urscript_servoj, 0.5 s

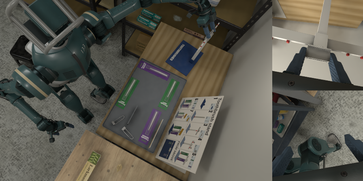R joints -53 18 15 123 -142 58 21, 165 -310 663, 26 19 -94, -45 -84 -30, 110. L joints 121 72 -98 59 -83 72 -12, 556 600 1178, 67 0 -74, -1 100 -1, 47. Torso joints 383. Base. Camera 596 -206 2002, -16 31 -94, 78 62 7
servoj([-0.9193, 0.3196, 0.2599, 2.1393, -2.4813, 1.0179, 0.3744]) # right
rq_move(0) # right
servoj([2.1106, 1.2491, -1.7179, 1.0376, -1.4496, 1.2533, -0.2082]) # left
rq_move(147) # left
set_torso([0.383])
set_base([0.000, 0.000, 0.0000])

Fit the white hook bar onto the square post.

servoj([-0.9199, 0.3197, 0.2603, 2.1388, -2.4803, 1.0164, 0.3735]) # right
servoj([2.0721, 1.2708, -1.7209, 1.0664, -1.4409, 1.2176, -0.2012]) # left
rq_move(170) # left
